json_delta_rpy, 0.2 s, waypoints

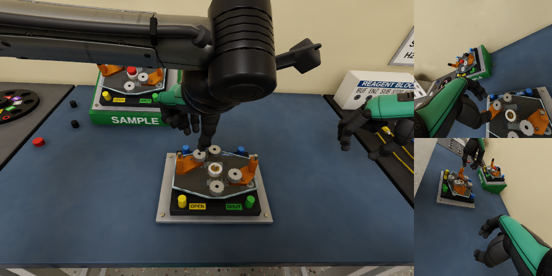R 359 -406 107, 0 1 -100, 77 64 1, 33, tips 15 23 124, 23 71 125, 7 71 125, -10 40 66, -21 39 60. L 433 -89 134, 4 0 -100, -98 -18 -4, 30, tips 15 -25 124, 24 -69 125, 7 -70 125, -10 -41 66, -22 -39 60. Base. Head -16 32. Camera 175 -24 380, 69 -23 -68, -26 -96 6

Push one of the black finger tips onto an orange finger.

{"right": {"position": {"x": -0.2, "y": -0.3, "z": 0.3}, "rotation": {"roll": -0.1, "pitch": 0.0, "yaw": 0.3}, "thumb": {"thumb_x": -1.0, "thumb_y": 1.0, "thumb_z": 0.1}, "index": {"index_x": 0.0, "index_y": -0.5, "index_z": 0.0}, "ring": {"ring_x": 0.0, "ring_y": 0.1, "ring_z": -0.2}, "little": {"little_x": 0.2, "little_y": -0.1, "little_z": 0.0}}, "left": {"position": {"x": 42.1, "y": 40.3, "z": 0.0}, "rotation": {"roll": 0.7, "pitch": 0.6, "yaw": -1.9}, "thumb": {"thumb_x": -0.1, "thumb_y": -0.2, "thumb_z": 0.0}, "index": {"index_x": -0.1, "index_y": 0.2, "index_z": 0.0}, "middle": {"middle_x": 0.0, "middle_y": 0.1, "middle_z": 0.0}, "ring": {"ring_x": 0.0, "ring_y": 0.0, "ring_z": -0.6}, "little": {"little_x": 0.9, "little_y": 0.0, "little_z": -0.5}}, "base": {"forward": 0.0, "left": -0.2, "turn_left": -0.1}, "head": {"pan": -0.2, "tilt": -0.1}}
